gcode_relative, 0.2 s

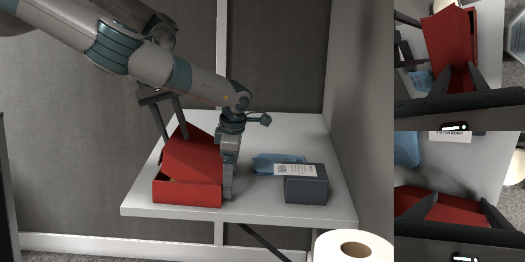R 689 -76 47, -4 23 -97, -4 -97 -23, 115. L 529 -7 139, 31 0 -95, -95 0 -31, 47. Base. Camera 768 -1348 634, -13 94 -33, 99 13 0

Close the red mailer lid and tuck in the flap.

T2 G91 G1 X-1.0 Y0.2 Z-2.8 A0.0 B-0.7 C0.1 S46.6
